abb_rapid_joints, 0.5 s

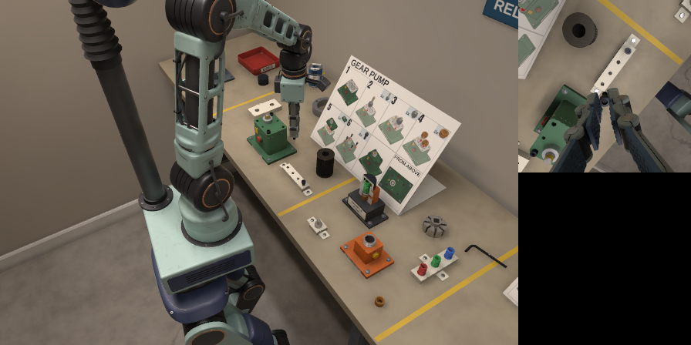R joints -19 7 14 121 -2 53 -114, 344 198 1045, 0 0 -100, -53 -85 0, 12. Torso joints 382. Base. Camera -48 -648 1805, 22 67 -71, 93 -37 -6
MoveAbsJ [-19.1,6.5,14.0,121.2,-2.1,52.6,-113.8], vmax, fine, tool0;
g_MoveTo 11.8;
Set_torso [382.1];
Set_base [0.0,0.0,0.0];

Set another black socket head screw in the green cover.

MoveAbsJ [-24.4,12.8,16.9,111.8,-4.0,55.8,-137.4], vmax, fine, tool0;
g_MoveTo 0.0;
Set_torso [383.6];
Set_base [-0.2,0.1,0.0];
